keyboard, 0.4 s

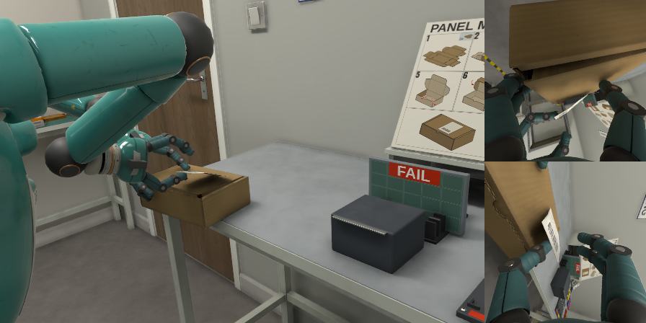R -152 253 812, 76 31 57, 25 -95 18, 38, tips 0 -29 145, 12 26 147, -12 26 147. L -215 320 908, 63 72 -30, 64 -26 72, 106, tips 0 62 146, 12 -61 147, -12 -61 147. Base. Camera 1192, -3 31 95, 100 9 0

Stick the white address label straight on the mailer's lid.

R> a1 f4 s1 x13 thumb 0 3 -1 index 0 -2 -1 middle 0 -2 -1
